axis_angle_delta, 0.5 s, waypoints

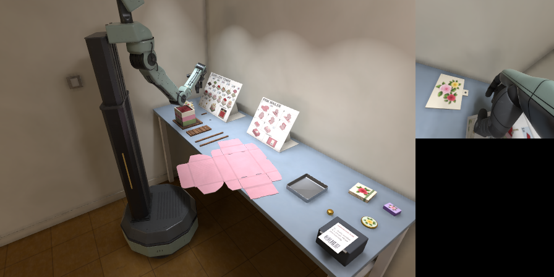R 396 587 122, -5 0 -100, -1 100 0, 20, tips 22 29 128, 22 84 131, 8 53 90, -13 48 80. Base. Camera 268 -1404 824, 8 86 -50, 99 -13 -5

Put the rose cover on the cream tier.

position: -5.8 7.0 -9.2; rotation: 0.02 -0.10 0.99 25.7; gripper: 2.1; thumb: 0.0 0.0 0.0; index: 0.0 0.0 0.0; middle: 0.1 0.0 0.0; ring: 0.0 0.0 0.0
base: 0.0 0.0 0.0
